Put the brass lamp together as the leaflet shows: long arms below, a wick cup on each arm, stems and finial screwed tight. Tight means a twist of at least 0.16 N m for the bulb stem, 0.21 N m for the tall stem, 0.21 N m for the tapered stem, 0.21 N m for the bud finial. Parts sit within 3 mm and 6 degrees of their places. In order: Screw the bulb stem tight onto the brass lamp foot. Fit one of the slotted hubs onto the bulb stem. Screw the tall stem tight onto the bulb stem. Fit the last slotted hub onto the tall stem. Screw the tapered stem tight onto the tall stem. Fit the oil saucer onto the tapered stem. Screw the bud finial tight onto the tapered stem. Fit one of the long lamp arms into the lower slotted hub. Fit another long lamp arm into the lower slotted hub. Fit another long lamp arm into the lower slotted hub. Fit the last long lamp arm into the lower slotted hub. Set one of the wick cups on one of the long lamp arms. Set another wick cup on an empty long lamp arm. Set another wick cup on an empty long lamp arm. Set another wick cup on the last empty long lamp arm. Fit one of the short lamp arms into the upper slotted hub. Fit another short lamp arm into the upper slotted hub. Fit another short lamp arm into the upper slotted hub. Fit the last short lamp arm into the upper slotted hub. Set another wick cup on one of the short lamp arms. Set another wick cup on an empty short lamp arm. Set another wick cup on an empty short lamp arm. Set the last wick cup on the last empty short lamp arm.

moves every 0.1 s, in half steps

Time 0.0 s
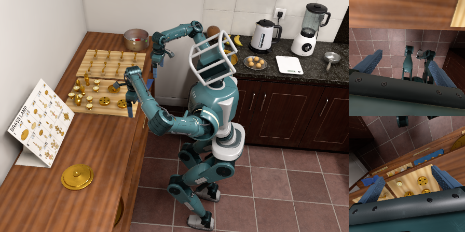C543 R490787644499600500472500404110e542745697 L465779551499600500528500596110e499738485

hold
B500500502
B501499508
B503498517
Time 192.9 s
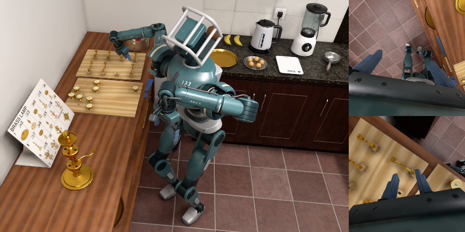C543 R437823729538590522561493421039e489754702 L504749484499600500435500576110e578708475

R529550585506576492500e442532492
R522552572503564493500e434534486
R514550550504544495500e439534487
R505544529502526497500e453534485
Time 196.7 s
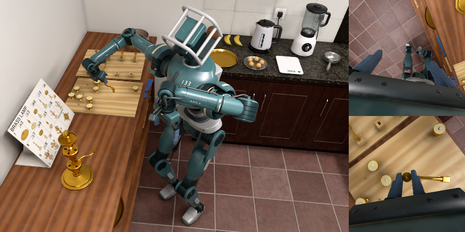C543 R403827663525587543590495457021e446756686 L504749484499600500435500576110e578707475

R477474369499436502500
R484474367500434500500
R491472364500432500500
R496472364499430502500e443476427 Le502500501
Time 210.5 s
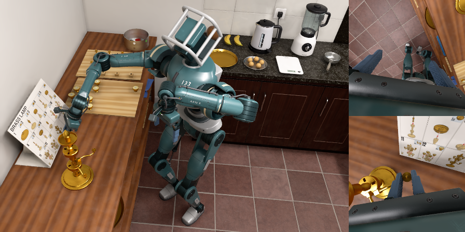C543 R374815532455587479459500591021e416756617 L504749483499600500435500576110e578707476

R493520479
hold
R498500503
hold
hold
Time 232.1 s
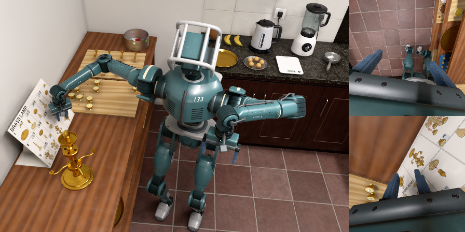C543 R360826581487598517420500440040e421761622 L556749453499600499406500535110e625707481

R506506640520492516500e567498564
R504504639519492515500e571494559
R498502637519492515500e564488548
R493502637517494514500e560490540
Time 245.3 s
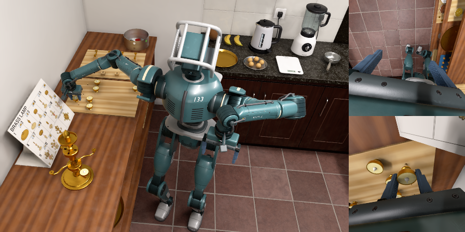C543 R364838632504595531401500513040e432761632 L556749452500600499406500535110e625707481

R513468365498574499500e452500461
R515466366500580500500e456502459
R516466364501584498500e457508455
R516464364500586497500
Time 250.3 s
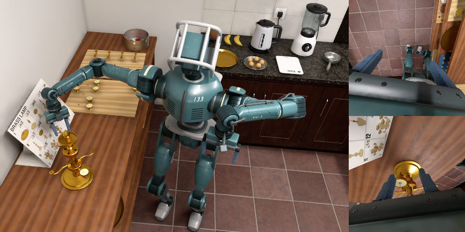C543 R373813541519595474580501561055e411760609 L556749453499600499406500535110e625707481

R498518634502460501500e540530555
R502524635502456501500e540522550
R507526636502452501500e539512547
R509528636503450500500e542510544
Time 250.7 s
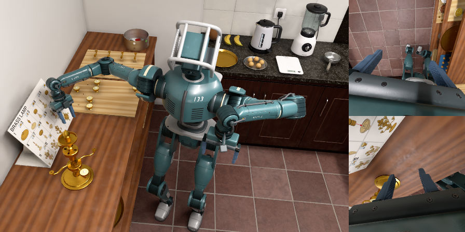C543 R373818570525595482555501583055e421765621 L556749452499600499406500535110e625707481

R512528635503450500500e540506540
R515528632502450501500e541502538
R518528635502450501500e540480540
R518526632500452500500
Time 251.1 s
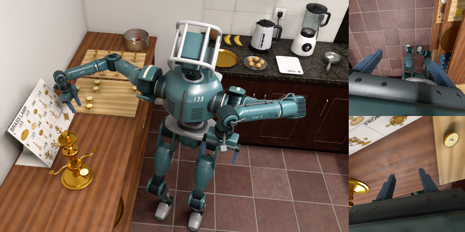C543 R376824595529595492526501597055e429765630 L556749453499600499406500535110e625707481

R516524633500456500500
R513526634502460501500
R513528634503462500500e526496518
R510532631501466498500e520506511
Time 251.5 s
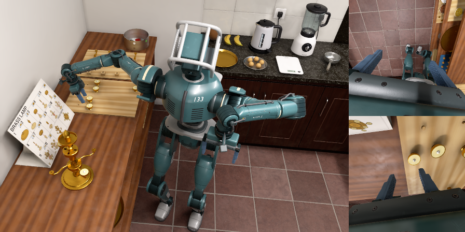C543 R380830628531595502492500600055e436762635 L556749453499600499406500535110e625707481

R507538623500470500500e509508505
R505542612502476501500e500510500
R502542581502484501500e492516494
R499538543500492500500e493518489
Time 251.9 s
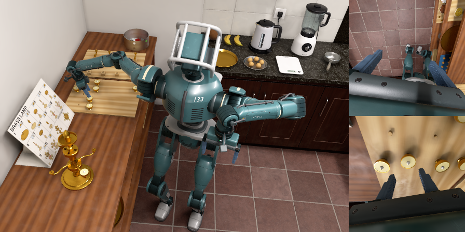C543 R382839649530595506478501597055e437764635 L556749453499600499406500535110e625707481

R498524516502496501500
hold
hold
R500500500500500500500
hold
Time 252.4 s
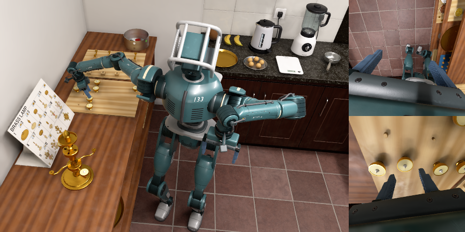C543 R381841650530595507477500597055e436766634 L556749452499600499406500535110e625707481

R498500499
R498504499
R498526499
R501548498
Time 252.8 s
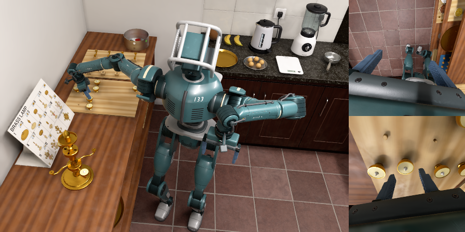C543 R381845650530595507477500597055e435767633 L556749452499600499406500535110e625707481

R501552498
R500542500500500500460
R500526500500500500460
R500512500500500500460
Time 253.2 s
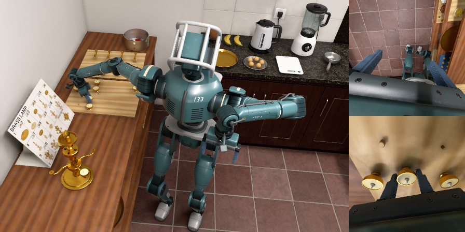C543 R381852649530595507477500597042e433772631 L556749452499600499406500535110e625707481

R500502500500500500460
R500502500500500500490
R500502500500500500490
R500502500500500500490
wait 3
R501474493
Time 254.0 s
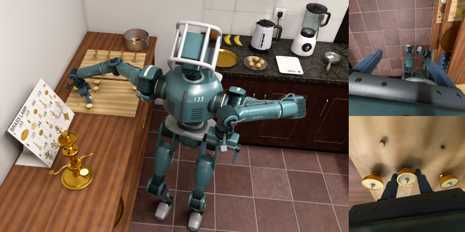C543 R381852649530595507477500597040e433772630 L556749452499600499406500535110e625707481

R502444481e522470523
R507424447500504500500
R507422411500506500500
R500430388500506500500
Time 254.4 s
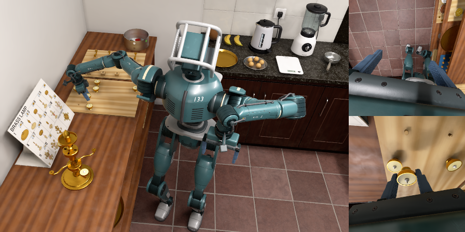C543 R382836636529595507479499598040e438764636 L556749453500600499406500535110e625707481

R494442380498508499500e488484496
R486454374498510499500e471500482
R478460370498510499500e457500471
R473466371498510499500e449498462
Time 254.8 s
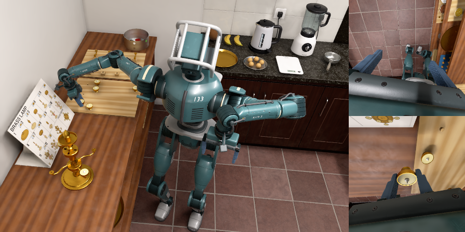C543 R378826609530595505486499599040e433761633 L556749453500600499406500535110e625707481

R470472368498510499500e439496451
R467478371500510500500e440498444
R466480373500510500500e439496436
R463482370499510502500e436488426
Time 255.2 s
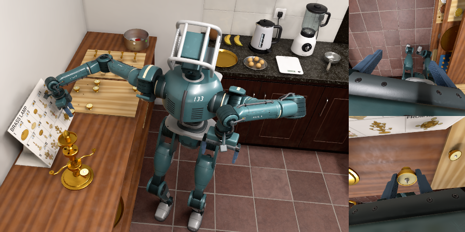C543 R371821581531595502493500600040e420761621 L556749453499600499406500535110e625707481

R463486370499510502500e437484416
R466488370499512502500e440476411
R466488370499512502500
R468492370500512500500
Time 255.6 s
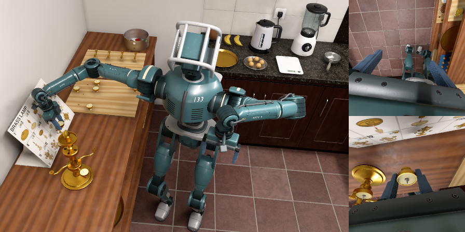C543 R363819553530595500502500600040e407756601 L556749453500600499406500535110e625707481

R470490368500512500500
R475492368500512503500e474476379
R482490368500514503500e487480379
R492488366499514502500e495486375
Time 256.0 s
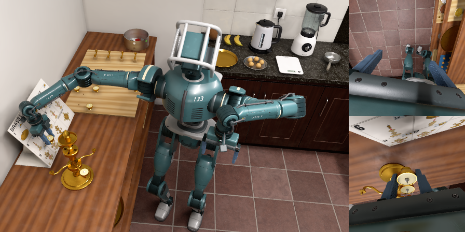C543 R359817524530595497512499599040e401751575 L556749453500600499406500535110e625707481

R501486365499514502500e505498378
R515486369500514503500
R531486371499516502500
R548486382500516500500
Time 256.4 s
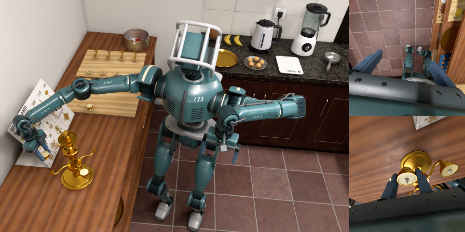C543 R363814496528596493523500597040e403751551 L556749452500600499406500535110e625707481

R558490398500512500500
R552502429499508502500
R537512460499506502500
R518510487
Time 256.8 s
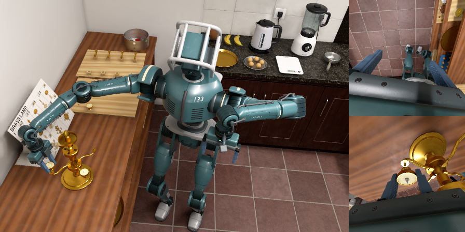C543 R373814482527596492528500596040e405750544 L556749452500600499406500535110e625707481

R505504497
hold
hold
R493504502
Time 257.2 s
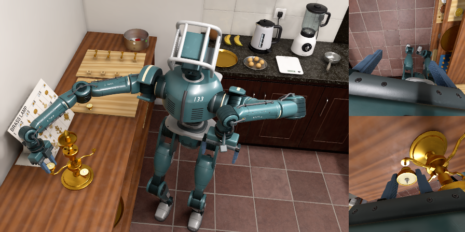C543 R373815482527596492528500596040e405750544 L556749452500600499406500535110e625707481

R489510504
R490514503
R496514502503500500500
R500514500
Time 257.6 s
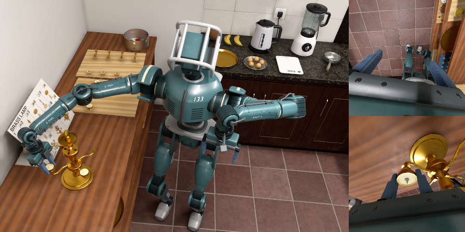C543 R372818483528596493528499596040e406752542 L556749453500600499406500535110e625707481

R500512500500500500500
R500508500
hold
hold
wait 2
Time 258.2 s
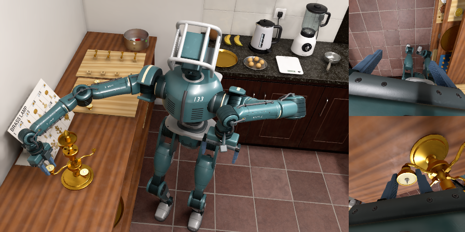C543 R372819483528596492528499596040e406753542 L556749452499600499406500535110e625707481

R500504500
R500510500
R500508500
R500502500500500500514
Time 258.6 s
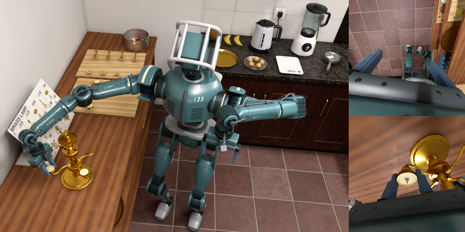C543 R372820483528596492528499596040e406754542 L556749452499600499406500535110e625707481

hold
hold
hold
R500496500
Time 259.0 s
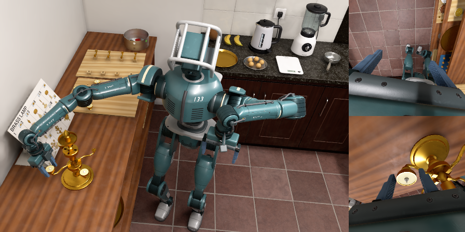C543 R372820483528596492528499596054e406754542 L556749452499600499406500535110e625707481

R499478502
R498458506
R489444527
R482436552
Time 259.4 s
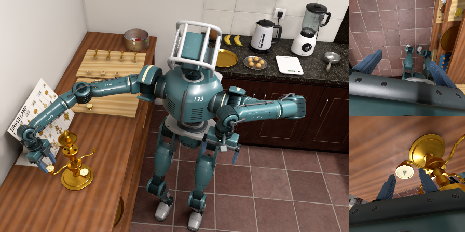C543 R371813485528596493528499596054e405750545 L556749452499600499406500535110e625707481

R476434568
R475438570
R480454553500500497500
R488468534
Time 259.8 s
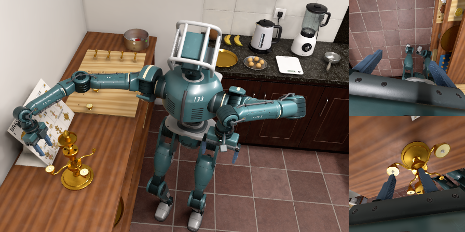C543 R366800499528596492529500596054e402745558 L556749453499600499406500535110e625707481

R495484516
hold
hold
R500500500
B499500499
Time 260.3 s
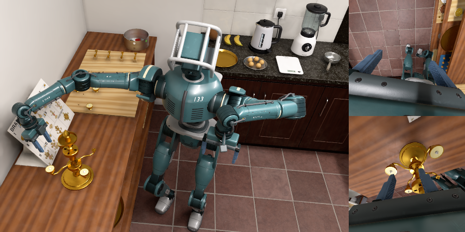C543 R365798501529595492529499596054e402744559 L556749452500600499406500535110e625707481

B496498491
B490496476
B483493460
B477491446
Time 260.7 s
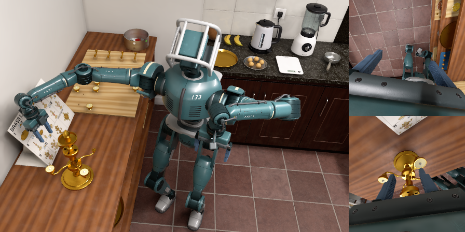C543 R361798521528596490537499593054e402744572 L547749456499600500410500543110e619707480

B473490436
B471490431
B471490432
B473491437
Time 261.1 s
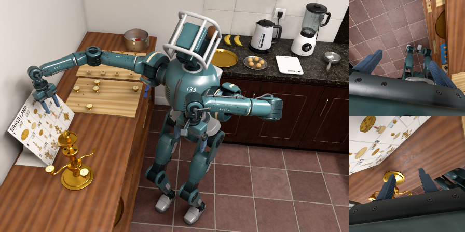C543 R357798571525595484555500584054e407744611 L526749470499600499420500560110e602707478

B477492445
B482493458
B489496475
B496498489
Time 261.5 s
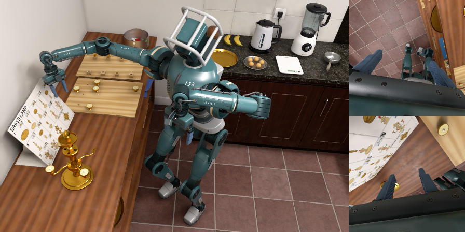C543 R359798598523595481564500577054e415744636 L516749479499600499427500569110e591707479

B497497488
B492492474
B486486457
B481482444
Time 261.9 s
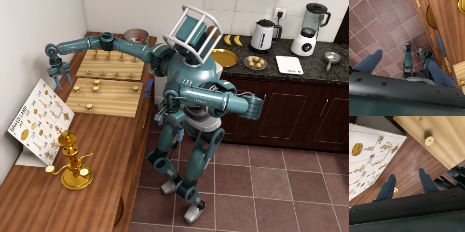C543 R360798619521596480570499571054e419744650 L506749487499600500434500575110e583707480

B478480436
B476479432
B477479432
B479481438
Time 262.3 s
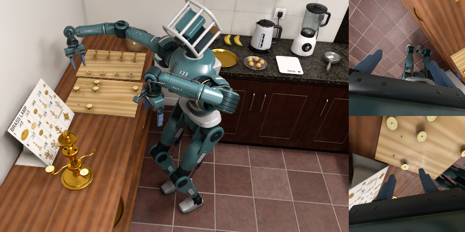C543 R371798668517595475583500556054e434744686 L488749509499600500450500587110e561707486

B483484449
B488489464
B494494480
hold
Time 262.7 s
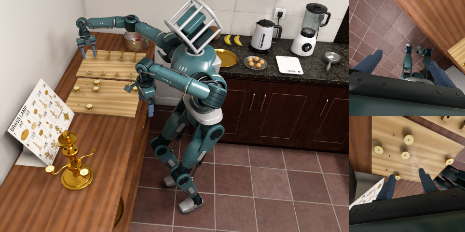C543 R380798690514595474588500547054e447744705 L481749521499600500459500591110e549707492

hold
hold
hold
hold
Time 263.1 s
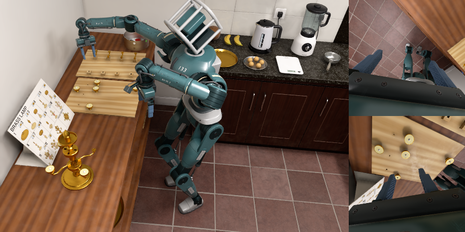C543 R379798689515595474588499548054e446744705 L481749520499600500458500591110e550707492

hold
hold
R503520493497512498500
R507544482493524497500
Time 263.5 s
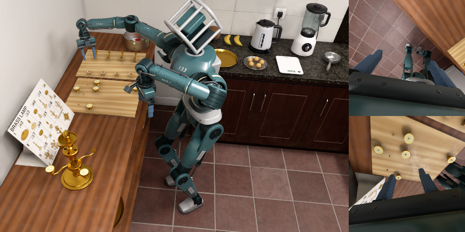C543 R380801688514595472591499542054e447745705 L481749520499600500458500591110e549707492

R508574471487540497500
R511594460481552495500
R512604456478560495500
R511604455478564498500
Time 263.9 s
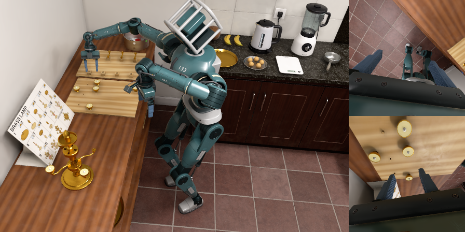C543 R382821680503590456600500505054e452752712 L481749520499600500458500591110e549707492

R510600459479560501500
R507592465482552503500
R505570478488536503500
R503548490493518502500
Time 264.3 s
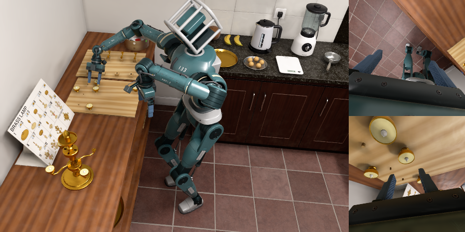C543 R383838673486584448596500473054e456757716 L481749520499600500458500591110e549707492

R501524496
R498508499
hold
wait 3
R501500498
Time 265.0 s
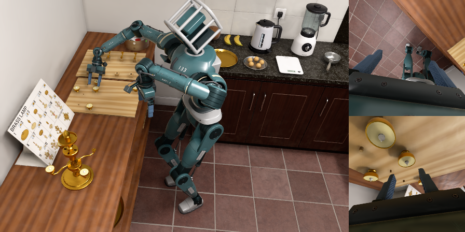C543 R383840673485584448596500472054e456758716 L481749520499600500458500591110e549707492

R500500497
hold
hold
hold
